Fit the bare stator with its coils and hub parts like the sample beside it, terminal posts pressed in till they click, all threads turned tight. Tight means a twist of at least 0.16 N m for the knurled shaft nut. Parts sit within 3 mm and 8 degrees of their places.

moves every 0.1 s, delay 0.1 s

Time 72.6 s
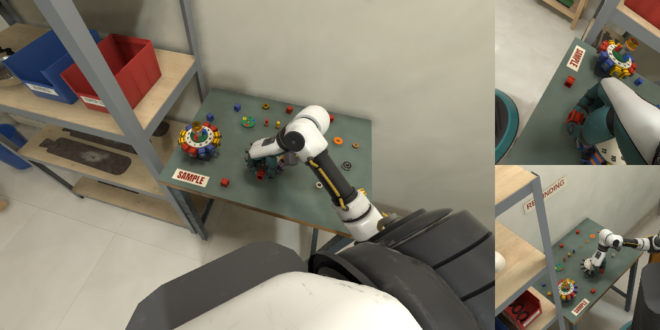C557 R510644335500598481407507535008t515531624i516564625m507545562r489543556l478542551e571623274 E475555

Rt500496500i500504500
R498499499
R497499497t500496500m500499502r500499501l500499501
R496499494501499502500m500499506l500500503
R496499491501497504500t500505500i499497500m500499512r501497510l501497509
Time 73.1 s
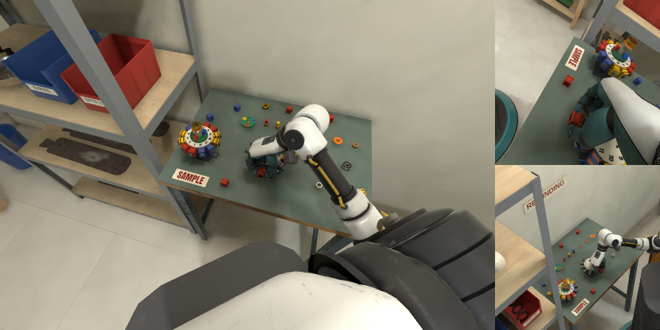C557 R510644335500598482407507535014t515527624i516568625m507544564r490543556l478541551e571623274 E475555

R497499489501495505500t500505500l501498508
R497499490501495504500i500496500
R498499493t500503500i500496500
R498499497501499501500i500496500
Rt500503499i500496499m499500499l500500499
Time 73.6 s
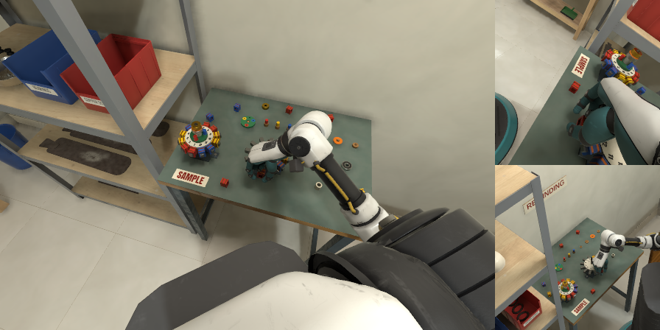C557 R509644331495599484404500529006t515532624i515563625m507544575r491540566l479539560e576621271 E475555

R499499501t500501500i500498500m499500500l501500500
R500499502t501505499i501495499m500500499l500500499
R500499504t501510497i502490497m500500497r500500497l500500497
R501499506t500502500i500498500m501500500r499500500l500499500
R502498508t499496501i499504501m500500501l500500501
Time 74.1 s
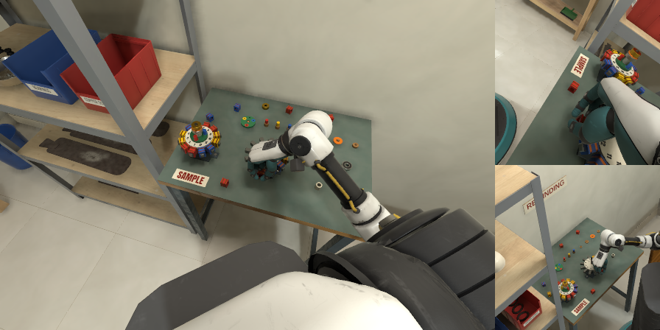C557 R509644333495599484404500529000t516540622i517554623m506544572r490540564l479539558e577621273 E475555

R502498510t499493502r500500502
R502499511
R501499508
hold
hold
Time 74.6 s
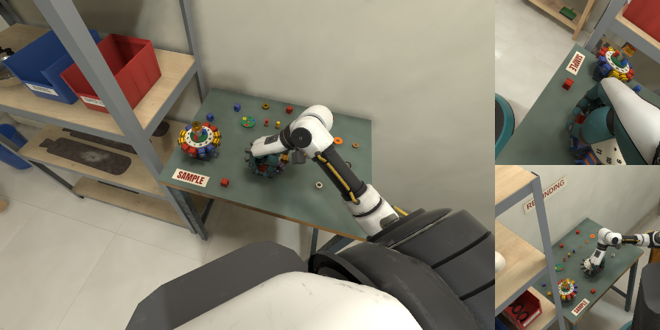C557 R510644337495598483404500529004t518533624i516561625m506544574r490540566l478539560e577619276 E475555

Rt496500500
R499499500i500500501
R498498494t495500500
R496493489500502500500t495493500i499507501
R496475492499510500500t497489500i499509500
R497459499497519501500t501492500
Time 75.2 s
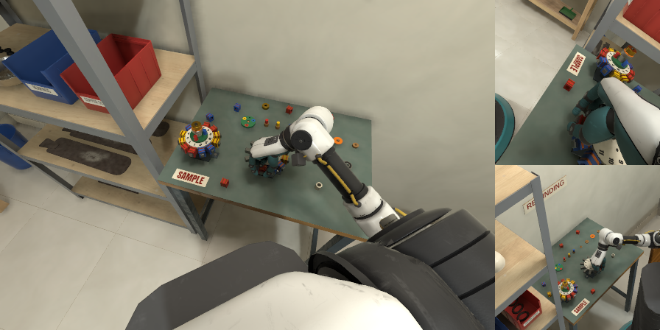C557 R509642334494598483405500532009t513530625i515564626m506544574r490540566l478539560e579618274 E475555

R500459506496527502500i500504499
R502469509496532502500t502500500
R503477511497535503500
R504482512497535503500
R506485514497535503500
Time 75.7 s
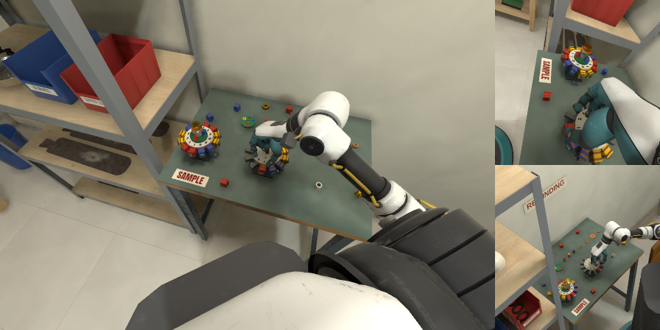C557 R510626338483597484430500572018t515524625i515569625m506544574r490540566l478539560e587612276 E475555

R508487516498535504500
R510488517499535504500
R512490518499535504500
R514492520499534504500
R516493522500534504500
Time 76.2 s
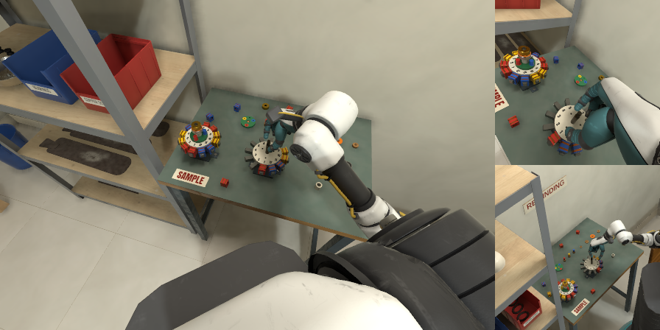C557 R515619347468595496487500599018t515524625i515570625m506544574r490540566l478539560e576621273 E475555

R519493524500535504500
R522494526501535503500
R525495529502535503500
R528497531502535503500
R532498534502535503500
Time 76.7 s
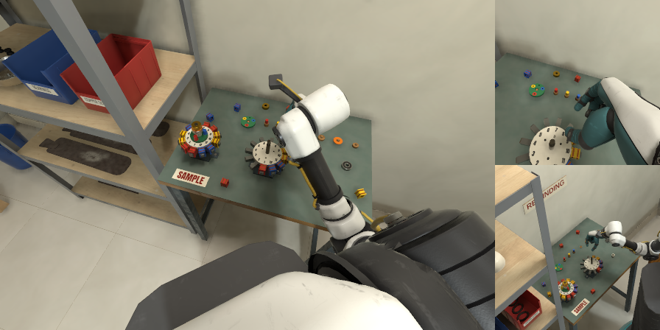C557 R528616363466591522554500584018t515524625i515570625m506544574r490540566l478539560e557626279 E475555

R537498538503534502500
R541500540503532502500
R544502540503530502500
R546504540503527501500
R547507539503523500500
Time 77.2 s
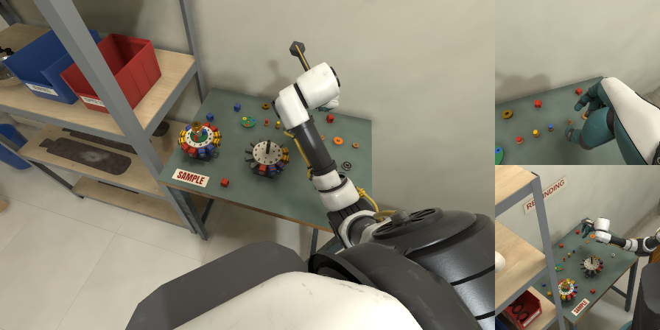C557 R550616383480588542591501541018t515524625i515570625m506544574r490540566l478539560e560619292 E475555

R548511536502519500500
R549517533502515500500
R546527527501511500500
R541537519501508500500
R531549510
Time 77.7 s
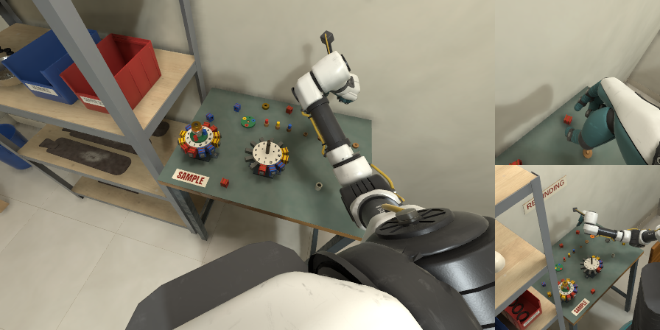C557 R575627401493587549599501514018t515524625i515570625m506544574r490540566l478539560e566613298 E475555

R520555503
R509550499
R503539497500500500500
R500521498
R499507498
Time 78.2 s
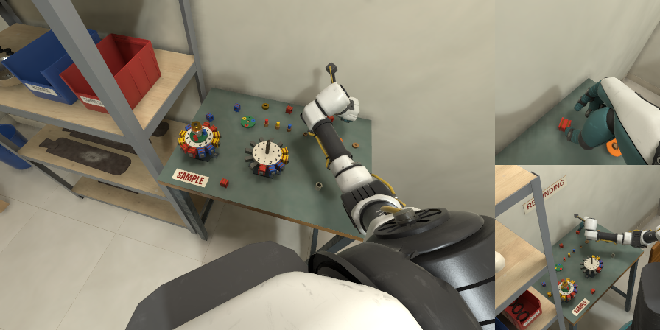C557 R583651403494587550599500511018t515524625i515570625m506544574r490540566l478539560e564616295 E475555

hold
hold
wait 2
R500498498
R501498498
hold
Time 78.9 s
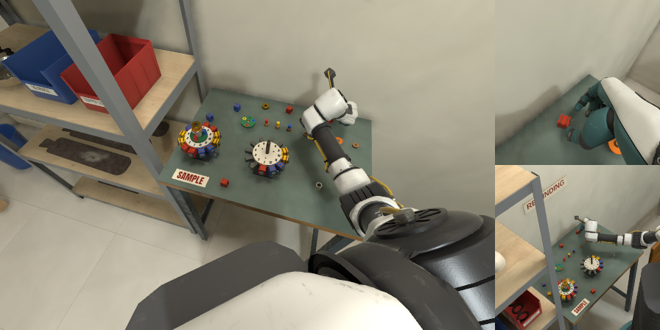C557 R583652402494587550599500511018t515524625i515570625m506544574r490540566l478539560e565616295 E475555

hold
hold
R499506506500499500500
R498514512500498499500t500502500
R498516510t501507499i501495499m500500499r500500499l501500499
R498513504t500505500i500496500m500499500r499500500l501500500
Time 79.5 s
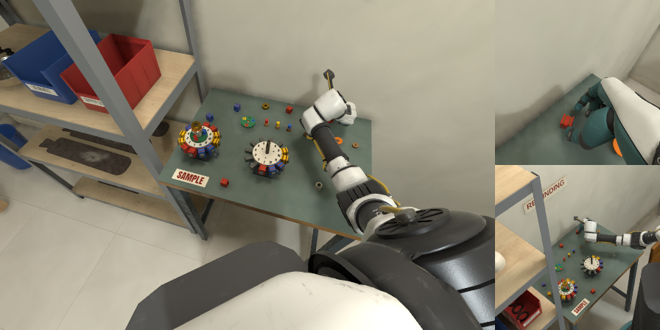C557 R583656406494587549599500513017t515525625i515570625m506544574r490540566l478539560e561615298 E475555

R500508501t500505500
R500504499t499503500i499498500m500500501r500500501
R499501499t500504500i500496500
Rt500504500
Rt500499500i500501500
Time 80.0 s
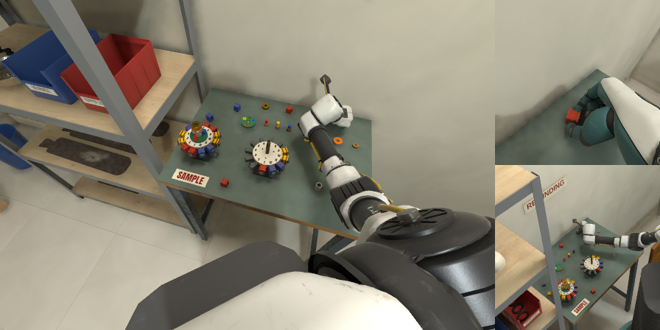C557 R583660407494587549599500513008t515531624i515565625m506543575r490540566l479539560e559616298 E475555

R500497498t501506498i501495498m500500499r500500499l500500499
R500495498t501512496i502488496m500500497r500500497l500500497
R499491498500498500500t502517494i503484495
R492481492500488500500m500500497r500500497
R484473485500477500500i502485495m500500497r500500497l501501497
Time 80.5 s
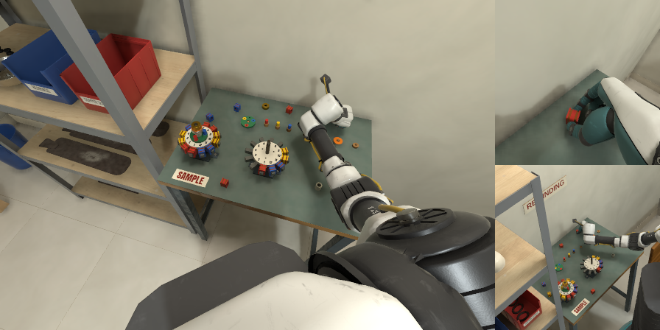C557 R582658406492587549599500516006t515533624i516564625m506544572r490540564l479539557e563616296 E475555

R478475481500470500500t501514495m500500497r500500497
R476482480500467501500m500500497r500500497
R475487480500466501500m500500497r500500497l500500498
R474489481500466500500
R474491481500466500500t502514496m500500497r500501497l500500498
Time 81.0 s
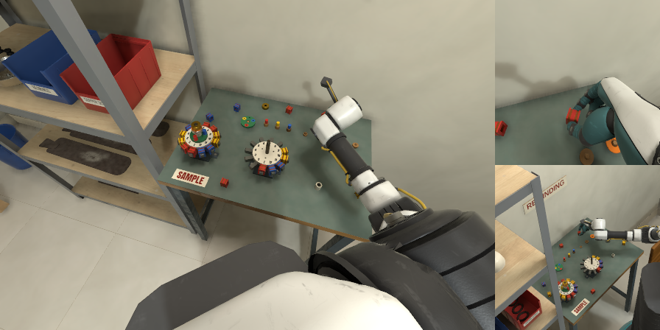C557 R570649397468587538576500565006t515533623i516564625m507544567r490540559l479540554e585612282 E475555

R475492481500466501500
R475493481500466501500m500500497l500501499
R475494482500467500500
R475494483500468500500m500501498r499501499l500501499
R476494484500469501500
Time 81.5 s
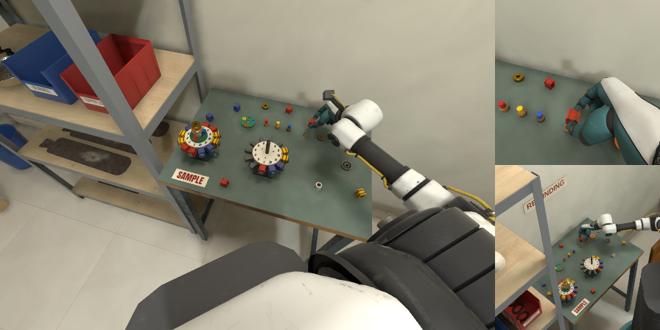C557 R556646386452587513525500597006t515533624i516564625m507544564r491541557l479541552e599598279 E475555

R478496485500471501500
R478496486500472500500r500502499
R477496485500472500500
R477496484500471500500
R475497483500469500500
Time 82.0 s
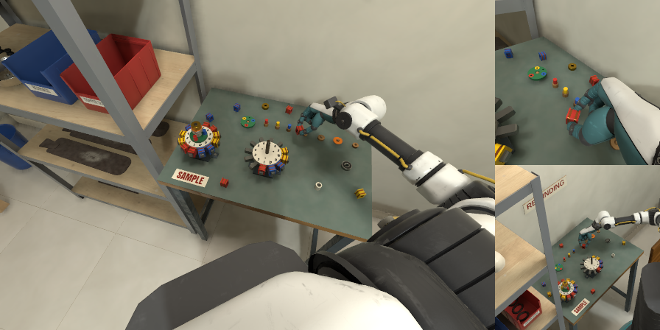C557 R544645377452587487474500596006t515533624i516564625m507545563r490543556l478541551e599595285 E475555

R474497483500468500500
R477497486500473500500
R482498489500479500500
R490498493500488500500
hold
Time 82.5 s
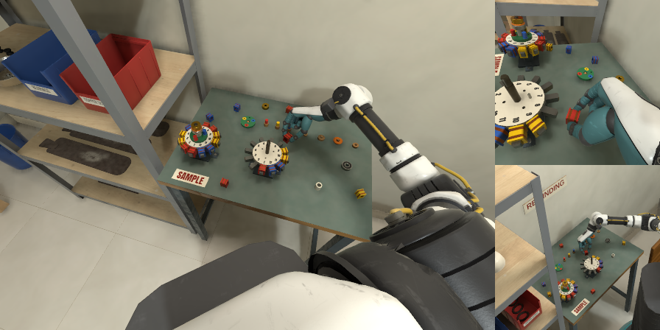C557 R534644370462587467435500576006t515533624i516564625m507545563r490543556l478541551e589601291 E475555

hold
hold
R498500496500504502500t503515495
R496500492500507503500
R495500490
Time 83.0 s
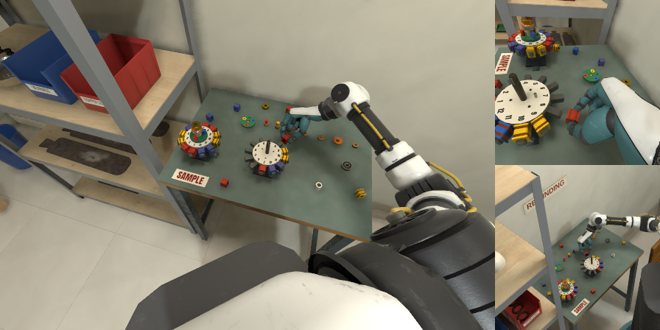C557 R533645369461586467434499575006t515533624i516564625m507545563r490543556l478541551e591601289 E475555

R494498492500502501500t502511497i501489497
R492498493t500504499i500496499
R493499494t499499500i500501500
R495499495t500497500i501503500
Rt500496500i501504500
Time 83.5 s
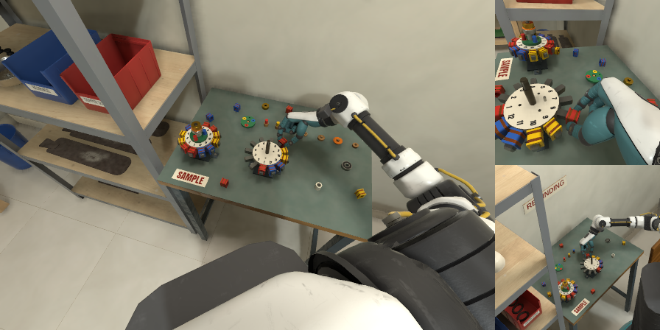C557 R530645365459585468437498577008t515532624i515565625m507545563r490543556l478541551e593601287 E475555

R498498500
R500499503t500496500i500501500m500499502r500499502l500499502
R502499505500498499500t500496500i499500500m500499506r500498504l500499503
R505498507500497498500t500504500i499497500m500499511r500497510l501498508
R506498508500496498500t500504500
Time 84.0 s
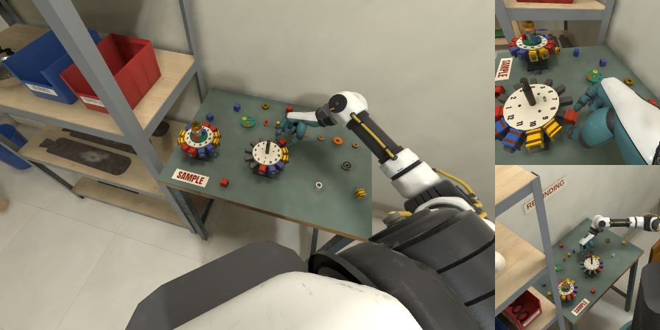C557 R530645367460586468435499576015t515526624i516568625m507544567r490541559l478540553e590602289 E475555

R506498506500496498500
R503498503t500503500i500497500l500500502
R501498501
Ri500497500
R499499498t499501500i500497500
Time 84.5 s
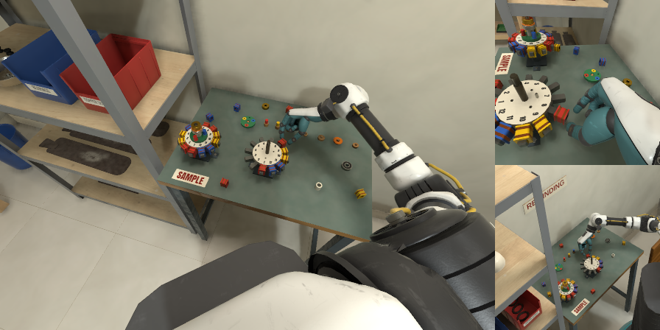C557 R533645369463586466432500574007t516532624i515564625m507543574r490540566l479539560e588602291 E475555

R497499497t500501500i500499500
R496498496t500507498i501494498m500500498r500501498l500500498
R494498495t500502500i500498500m499500500r500501500l501500500
R493498493t501507498i501493498m500500498r500500498l500500499
R491499491t501510497i502489497m500500497r500500497l501500497
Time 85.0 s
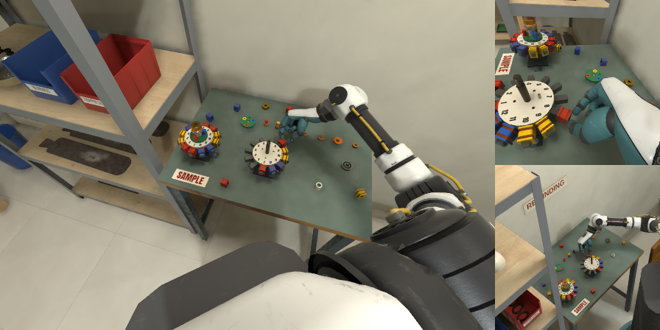C557 R531645367463586466432500574000t515536623i516559624m506543573r490541565l479539559e589603290 E475555

R491498491t500499500i500501500m500500501r500500501l500500501
R494498494t500502500i500499500m499500500r499500500l500500499
Rt502503499i500498499m500500497r500500497l500501498
Rt503508498i501493498m500500497r500500497
R497499497t503506498i501495498m500500497r500500497
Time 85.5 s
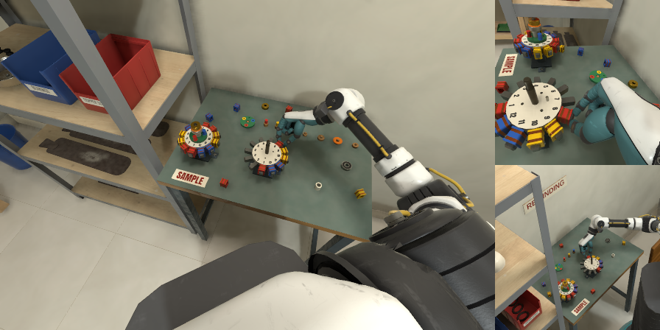C557 R529645365463587466432500574000t513538623i516557624m506544570r490540562l479540556e589603288 E475555

Rt503505499i501496499m500500497r500500497l501501498
R499498499t502502499i500498499m500500498r500500499l500500499
R504497504t500501500i500499500m500500501r500500501l500500501
R510496514500506500500t500498500i500502500
R514497528500519500500t499495500i499505500
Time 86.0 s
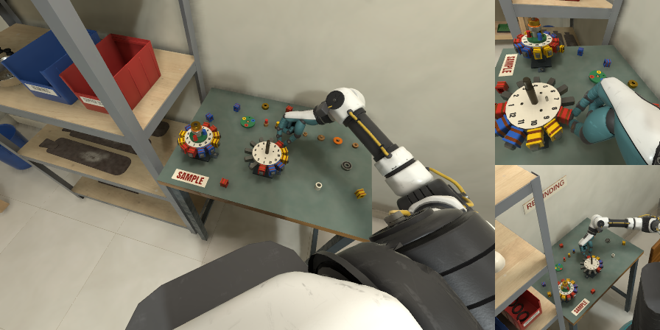C557 R530644367463586466433500574000t513538623i516557624m506544569r490540561l478540555e589602290 E475555

R515499537500530500500t500488501i499510501m500500502r500500502l500500502
R514500540501534500500t501489501i499509501m500500502l500499503
R514500540501535499500t502491501i499507501m500500502r500500502
R513501540500535499500i500504501m500500502r500500502l501499502
R512502540500535500500m500500502r500500502
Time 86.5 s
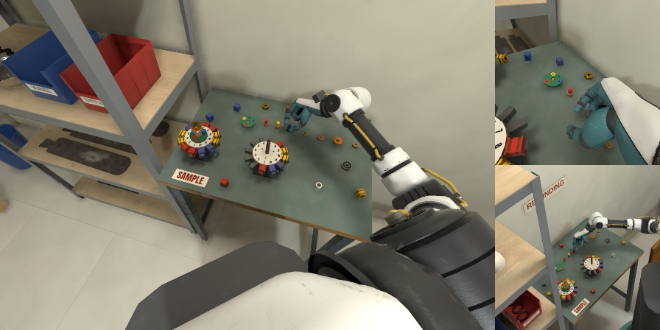C557 R538644388451587490481500598015t514526624i515568625m506544572r490540564l478539559e584607290 E475555

R512503540501536500500m500500502r500500502
R513504541501536499500
R513506540501535499500
R511509537501532500500
R507512529501526500500
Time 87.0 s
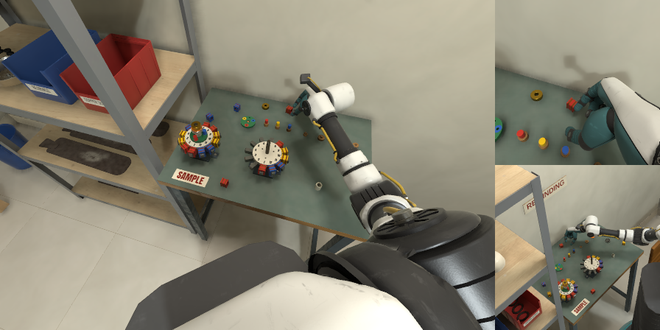C557 R546648410454586521542501591017t515524624i516569625m506544574r490540566l479539559e563615298 E475555

R504510518500518499500
R501505508
hold
R500498498
hold
